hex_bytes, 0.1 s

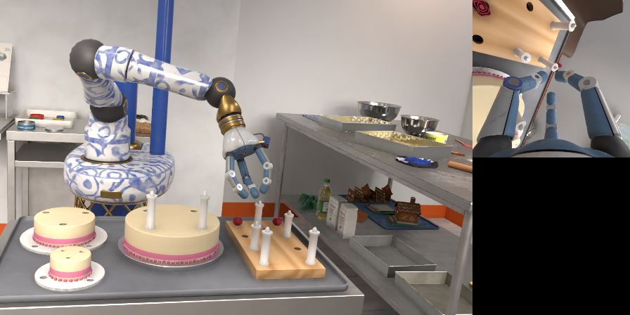R 72 307 1078, 40 80 -45, 9 -52 -85, 29, tips 0 -16 147, 13 8 147, -31 18 147. Base. Camera 480, 2 21 98, 100 -9 0

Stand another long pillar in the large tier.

8F17F88A182184C7B0CBB800800800800800800800800800800800800
